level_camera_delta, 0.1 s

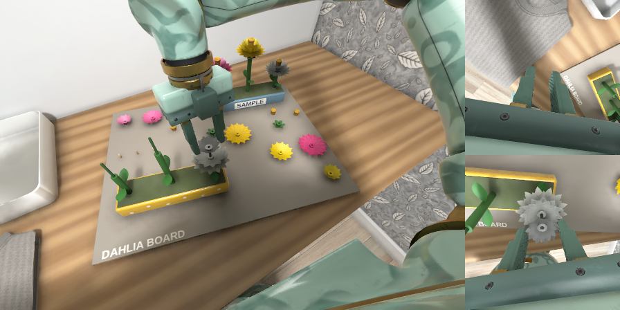R -47 280 235, 10 98 -15, 84 0 54, 43. L -415 195 18, 0 100 0, 48 0 88, 21. Base. Head -24 54. Camera 1226, 0 81 59, 100 0 0

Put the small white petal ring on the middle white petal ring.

R501503501501500500497 L500500500 B500500500 E501500
